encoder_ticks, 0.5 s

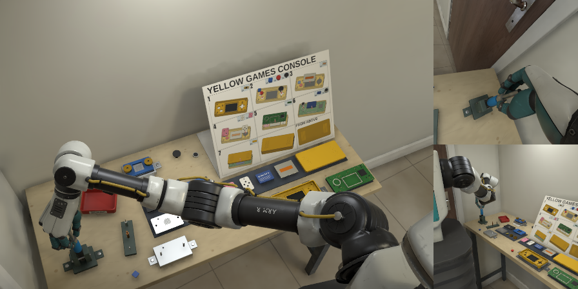R joints 49 33 56 58 -94 -66, 564 -430 942, 0 0 -100, 59 81 0, 12, tips 16 32 125, 25 59 125, 7 60 126, -10 42 56, -22 42 51. Torso joints 381. Base. Camera 361 111 1993, -16 -57 -80, -97 22 4
2605,2424,2687,2703,979,1297,12,16,32,125,25,59,125,7,60,126,-10,42,56,-22,42,51,381,0,0,2048

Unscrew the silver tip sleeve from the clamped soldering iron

2388,2413,3016,2453,1158,1963,27,15,26,124,24,68,125,7,68,126,-10,41,64,-21,40,55,381,0,0,2048
